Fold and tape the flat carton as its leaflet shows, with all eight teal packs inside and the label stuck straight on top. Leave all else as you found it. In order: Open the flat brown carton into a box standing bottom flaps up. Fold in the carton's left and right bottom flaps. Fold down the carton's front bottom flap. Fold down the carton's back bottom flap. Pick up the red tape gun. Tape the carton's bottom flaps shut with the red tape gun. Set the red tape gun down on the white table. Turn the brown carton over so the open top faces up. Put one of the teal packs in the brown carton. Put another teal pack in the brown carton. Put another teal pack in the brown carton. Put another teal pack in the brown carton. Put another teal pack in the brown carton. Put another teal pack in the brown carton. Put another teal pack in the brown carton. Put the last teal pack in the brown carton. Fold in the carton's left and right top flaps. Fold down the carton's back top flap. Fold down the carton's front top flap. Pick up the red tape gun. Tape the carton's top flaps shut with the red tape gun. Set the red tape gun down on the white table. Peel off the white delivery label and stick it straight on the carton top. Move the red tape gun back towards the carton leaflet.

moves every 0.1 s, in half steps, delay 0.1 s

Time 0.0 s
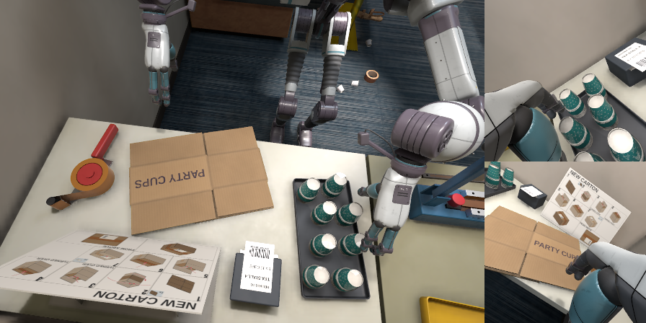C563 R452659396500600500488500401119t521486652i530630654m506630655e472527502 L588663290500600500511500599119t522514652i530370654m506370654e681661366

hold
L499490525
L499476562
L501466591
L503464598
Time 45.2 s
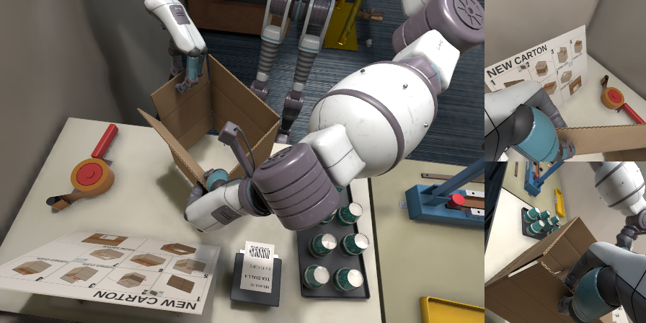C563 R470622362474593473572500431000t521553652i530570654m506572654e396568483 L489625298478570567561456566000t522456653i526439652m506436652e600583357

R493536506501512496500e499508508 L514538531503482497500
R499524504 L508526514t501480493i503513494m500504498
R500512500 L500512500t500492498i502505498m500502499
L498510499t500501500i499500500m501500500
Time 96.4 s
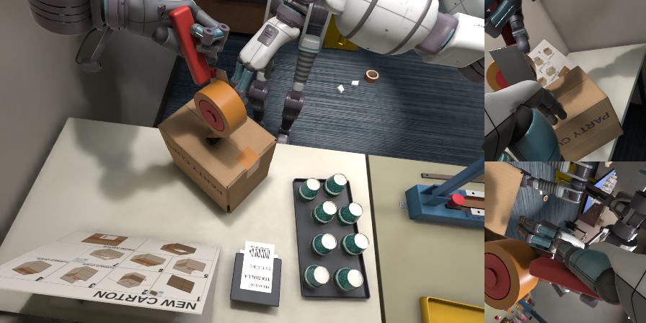C563 R498583340585519451543527586000t583618598i531557596m507554582e411552447 L518632369499600499569501572089t521497654i529387655m506388654e647598366

R448520544489498485500e468534560 L543504440
R448520546488498487500e470532559 L531502433
R446522545488500487500e472532560 L508504430
R445522547490500487500e475530559 L486506430
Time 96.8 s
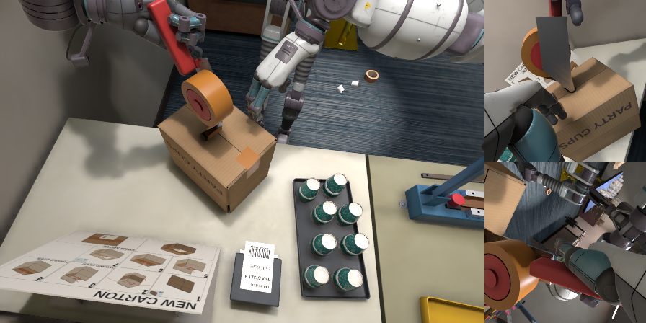C563 R488583350587505450546531583000t583618598i531556596m507554582e403558460 L526632356500600500569500572089t521497654i529387655m506388654e659594369

R446522545490500487500e478526556 L465504435
R446524545490500487500e481524555 L455506439
R448524546492498488500 L450506442
R448526546492498488500 L451504444
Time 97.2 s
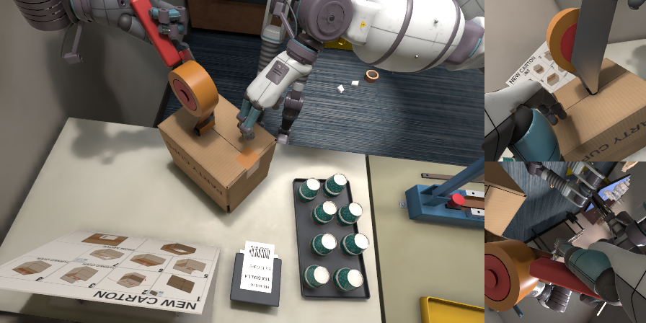C563 R478585360586490450550534580000t583618598i531556596m507554582e398564473 L519632343500600501569500572089t521497654i529387655m506388654e654594367

R450526545492500488500 L452504447
R450528545492500488500i501500492 L456506448
R450528545491500490500 L459512456
R450530545491500490500e492512542 L468520466
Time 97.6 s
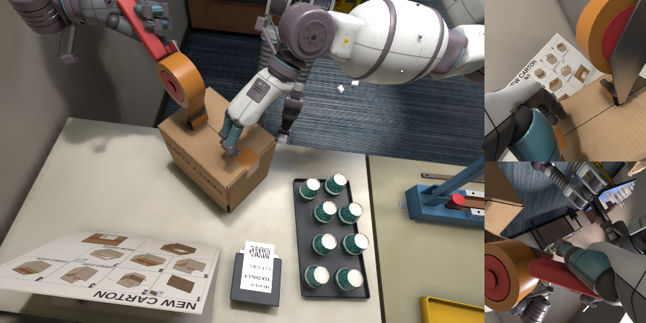C563 R468588369585476452553536577000t583618598i531556596m507554582e396570483 L510633332500600501569499572089t521497654i529387655m506388654e643594363

R450530545492500488500e494510538 L481528477
R450532545494498489500 L490530487t500502500i500497500m500497501
R453532544493498491500 L498528495t500504500i500496500m500496501
R454534542493500491500 L501524498m500496500e503506503
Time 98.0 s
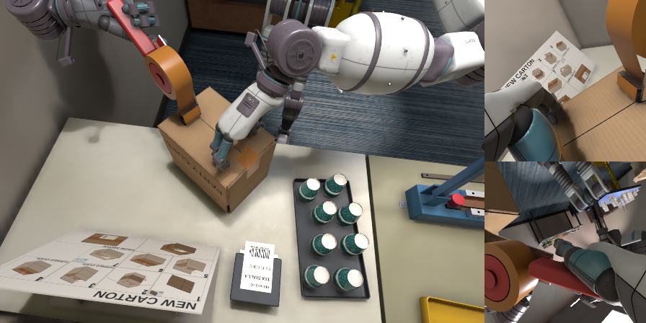C563 R458592379582463455557538573000t583618598i532556596m507554582e394573492 L506638328500600500569500572091t521498654i529386655m506387654e638597363

R468526528498500495500 L500522500e504502501
R483516511503500499500 Lm500496501
hold
R498510495 Lm500495501
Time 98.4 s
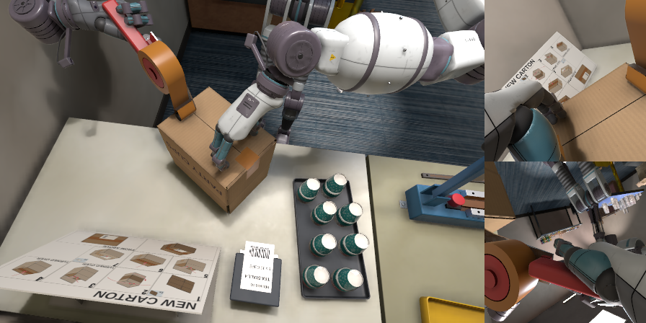C563 R452594384579456458559538571000t583618598i532556596m507554582e394575496 L506638328500600499569501572095t521501654i530384655m506386654e638596363

hold
L500514500t501501499m500494501
L499496497t501501499m500494501
L483482511m500494501
L446476545
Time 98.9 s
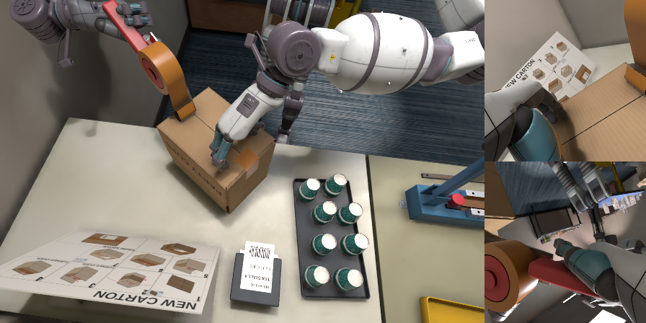C563 R452595384579456458559539571000t583618598i532556596m507554582e394575496 L506638328500600499569501572097t521501653i530384655m506383654e638596363

L417482575m500502500e423500487
R497508501 L414500582m500503500e420506490
L433516562m500503500
L465534534
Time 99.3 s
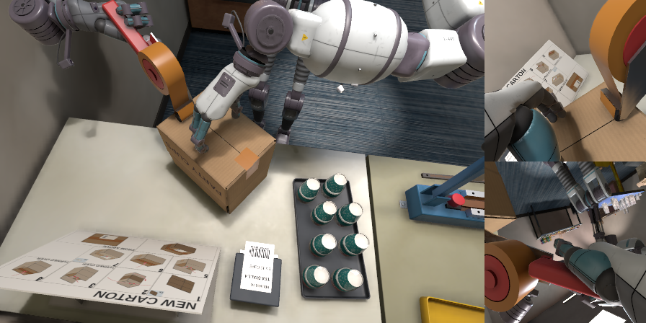C563 R452594384579456458559539571000t583618598i532556596m507554582e394575496 L492635340500600500569500572098t522501653i529384655m506381655e625597361

R500494496 L490536509
R498460489 L502524501
R497430469508500514500
R498420428504496534500e505452444 Lt499499501
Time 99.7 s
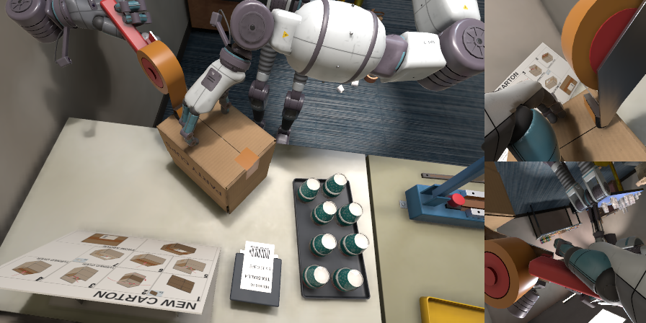C563 R452591383579457457559538571000t583618598i532557595m507554582e394574496 L487638344499600499569502572097t522501653i529384655m506383654e621599361

R507422393502496550500m500502493e513438400 L501520498m500500501
R522436371502496555500e524434378
R535448366504500551500e533436371
R542458364506504545500e544436367
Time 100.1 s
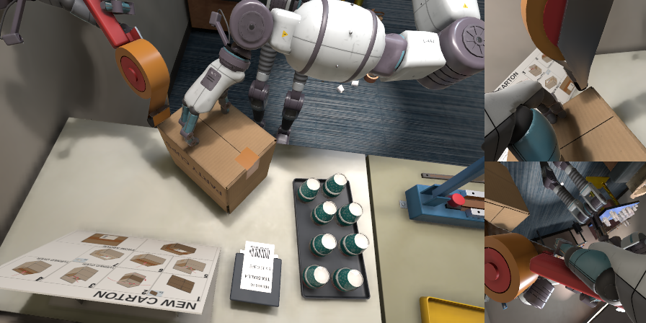C563 R454577365589483459544551574000t583619598i532557594m507554582e397563480 L487638344499600499569501573097t521502653i529384655m505384654e621599361

R542460366508506540500e555434371 Lt500498500
R542462366510508534500e567436372 Lm500499501
R546466366514510529500e580440372
R552468368517512524500
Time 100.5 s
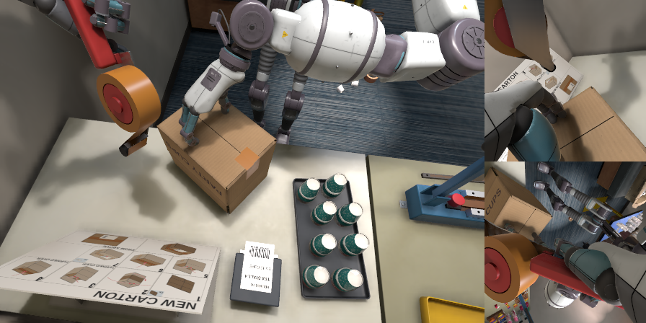C563 R462570338589512457530557577000t583619598i532557594m507554582e408551452 L487638344499600499569501573097t521501653i529384655m506384654e621599361

R561476371521514519500 Lm501498501
R576484382523514511500
R596494398528514506500 Lm501498502
R616508423530514501500
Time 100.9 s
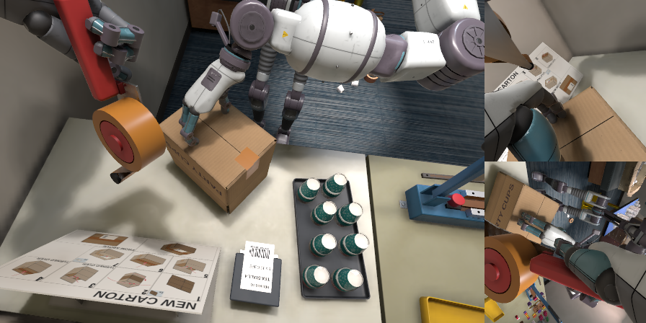C563 R474565313583530453529549582000t583619598i532557594m507554582e429542426 L487638344499600499569501573097t521501653i529384655m506384654e621599361

R629518445532512495500e583506436 Lm500498502
R633526468534512490500e562514451 Lt500498500
R631530483530510488500e542518469
R632530498518506492500e518514486
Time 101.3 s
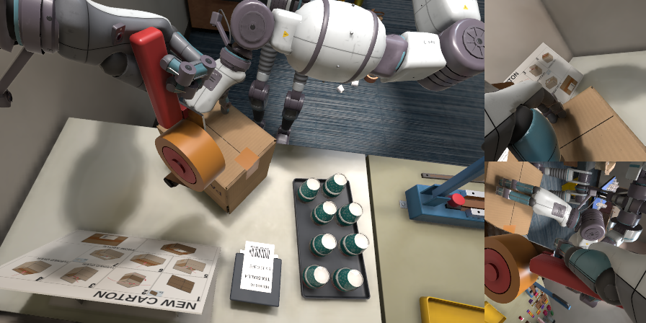C563 R499568301580539455537528589000t583619598i532557594m507554582e448544410 L487638344499600499569502573097t522501653i529384655m506383655e621599361

R633528511e501508496 Lt499498501
R632524526e491500505
R610520532 Lm500499501
R560510521 Lt499500500i500498499
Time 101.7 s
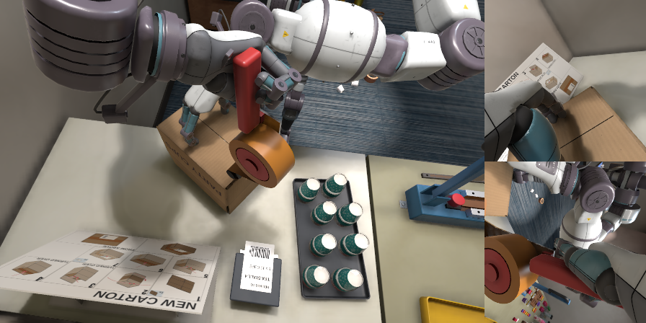C563 R527574302580540455540519590000t583619598i532557594m507554582e450546409 L487638344499600499569502573096t522500654i529384655m506383655e621599361

Lt500495500i500502500m500502500
Lt500488501i500507501m500504500
Lt500482501i500511502m500507500
Lt500485501i500507501m500506500
